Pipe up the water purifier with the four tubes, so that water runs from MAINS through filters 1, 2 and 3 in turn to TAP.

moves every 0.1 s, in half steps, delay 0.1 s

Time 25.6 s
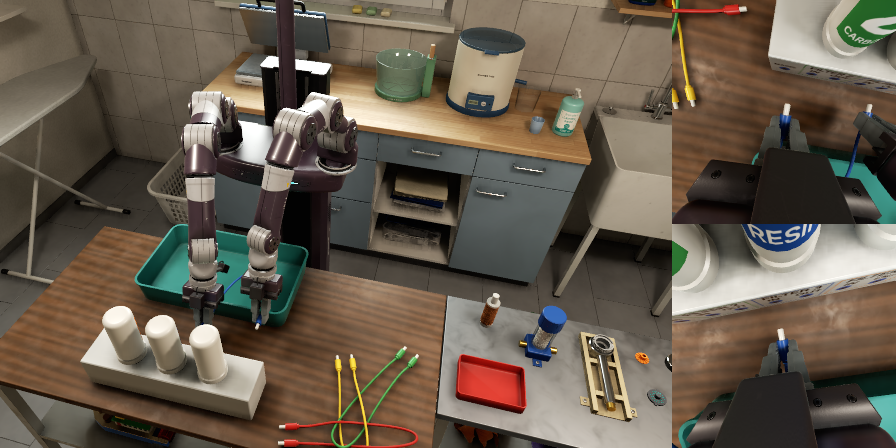C541 R419770446492595471403500525014e420666513 L457756444493595470403500524014e480647503

R495534475
R497518488
hold
hold
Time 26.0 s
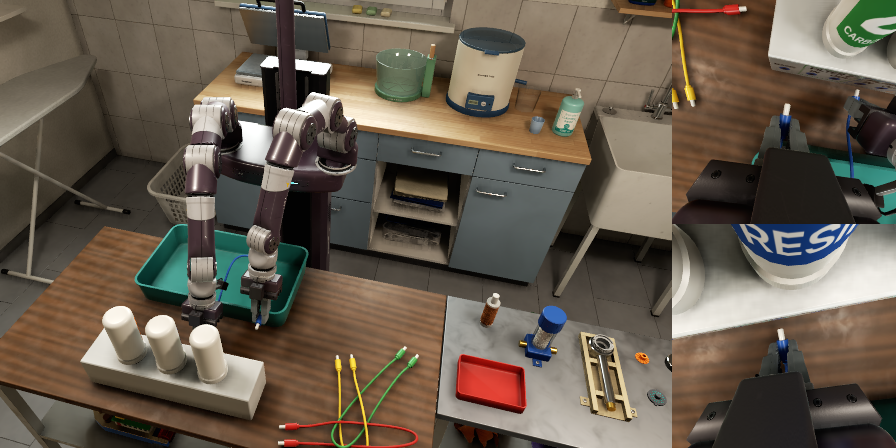C541 R418778440493595470403500525014e419677510 L457756444493595470403500524014e479647503

hold
R495498496500498500500
R491496489
R492498486500498500500
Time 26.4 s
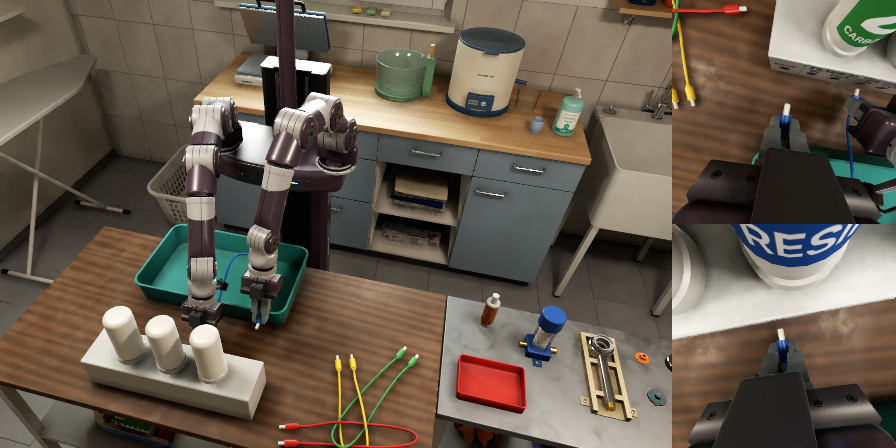C541 R418778440493595470403500524014e419678510 L457756444493595470403500524014e479647503

R494498485
R495498484
R496496481
R493498476
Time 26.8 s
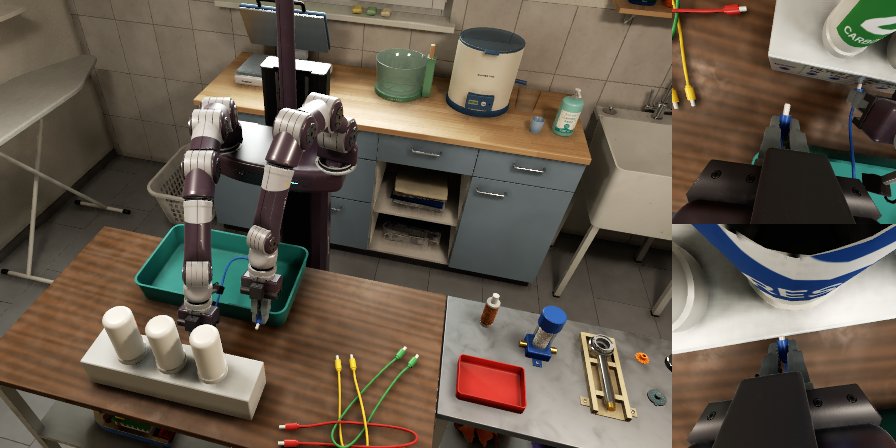C541 R417778436493595471403500523014e418681509 L457756444493595470403500524014e480647503

R492498470494500501500
R490498467492500502500
R490498459
R489498460489502502500
